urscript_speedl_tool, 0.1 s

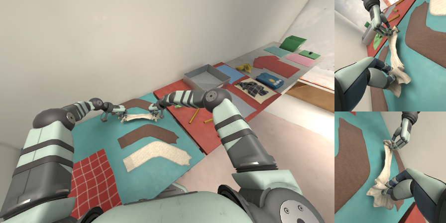R -91 634 460, -1 100 1, -93 -1 38, 0, tips 13 30 105, 18 40 105, 4 42 105, -11 38 102. L -300 633 445, 0 100 0, -85 0 -53, 0, tips 14 -39 101, 19 -49 106, 7 -48 106, -11 -41 102. Base. Head -8 52. Camera 1498, 0 79 61, 100 0 0

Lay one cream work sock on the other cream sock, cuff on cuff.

speedl(in_tool([0.021, -0.022, -0.080, 0.00, 0.00, 0.00]), a=5) # right
rq_move(255) # right
set_thumb([0.000, 0.000, 0.000]) # right
set_index([0.000, 0.000, 0.000]) # right
set_middle([0.000, 0.000, 0.000]) # right
set_ring([0.000, 0.000, 0.000]) # right
speedl(in_tool([0.029, 0.008, -0.082, 0.00, 0.00, 0.00]), a=5) # left
rq_move(255) # left
set_thumb([0.000, 0.000, 0.000]) # left
set_index([0.000, 0.000, 0.000]) # left
set_middle([0.000, 0.000, 0.000]) # left
set_ring([0.000, 0.000, 0.000]) # left
set_base([0.000, 0.000, 0.00])
set_head([0.00, 0.00])
